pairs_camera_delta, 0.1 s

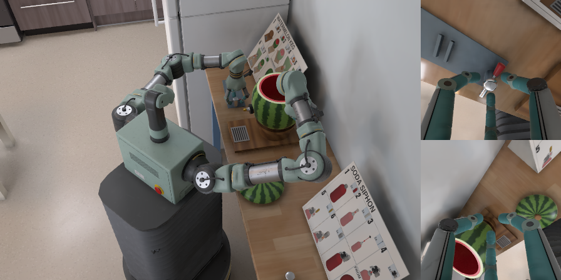R 336 -70 1591, 32 47 82, -89 45 9, 33, tips 0 -25 146, 21 12 146, -21 12 146. L 118 -193 2055, 2 65 76, 93 26 -25, 43, tips 0 29 146, 25 -15 146, -26 -15 146. Base. Camera 2286, -3 -65 -76

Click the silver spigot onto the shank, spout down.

R: position x=+0 y=+0 z=+0 rotation rx=+0.0 ry=+0.1 rz=-0.1 grip=-1 thumb thumb_x=+0 thumb_y=+0 thumb_z=+0 index index_x=+0 index_y=+0 index_z=+0 middle middle_x=+0 middle_y=+0 middle_z=+0 | L: position x=+0 y=+0 z=+0 grip=-15 thumb thumb_x=+0 thumb_y=-9 thumb_z=+0 index index_x=-7 index_y=+5 index_z=+0 middle middle_x=+8 middle_y=+5 middle_z=+0
